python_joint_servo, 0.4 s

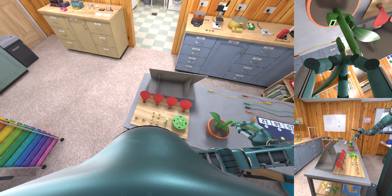R joints 82 47 57 19 -85 -114, 309 -535 209, 79 16 -59, 39 61 69, 1, tips 0 -11 152, 7 4 150, -7 4 150. Torso joints 799. Base. Camera 98 2 819, 53 2 -85, 3 -100 0
arm.servo_j([1.434, 0.812, 1.001, 0.326, -1.481, -1.987])
arm.gripper.move(0.001)
arm.move_thumb(0.000, -0.011, 0.152)
arm.move_index(0.007, 0.004, 0.150)
arm.move_middle(-0.007, 0.004, 0.150)
torso.move(0.799)
base.move(0.000, 0.000, 0.000)

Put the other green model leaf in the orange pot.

arm.servo_j([1.436, 0.788, 0.955, 0.313, -1.421, -2.012])
arm.gripper.move(0.000)
arm.move_thumb(0.000, 0.011, 0.139)
arm.move_index(0.001, -0.010, 0.143)
arm.move_middle(-0.002, -0.009, 0.145)
